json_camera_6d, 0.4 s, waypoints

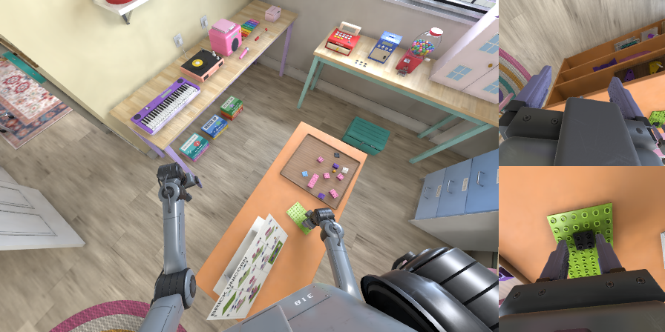R 322 304 913, 0 40 91, -78 57 -25, 44. L -286 110 795, 0 40 91, 92 -36 16, 94. Base. Camera 1772, 0 -40 -92
{"right": {"position": [0.322, 0.304, 0.913], "rotation": [0.627, 0.713, -0.315, -0.779, 0.574, -0.252], "gripper": 0.044}, "left": {"position": [-0.286, 0.110, 0.795], "rotation": [-0.389, -0.843, 0.372, 0.921, -0.356, 0.157], "gripper": 0.094}, "base": [0.000, 0.000, 0.000]}

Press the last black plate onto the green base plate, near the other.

{"right": {"position": [0.363, 0.231, 0.906], "rotation": [0.308, 0.841, -0.444, -0.951, 0.281, -0.128], "gripper": 0.044}, "left": {"position": [-0.286, 0.110, 0.796], "rotation": [-0.389, -0.843, 0.372, 0.921, -0.356, 0.157], "gripper": 0.094}, "base": [0.000, 0.000, 0.000]}
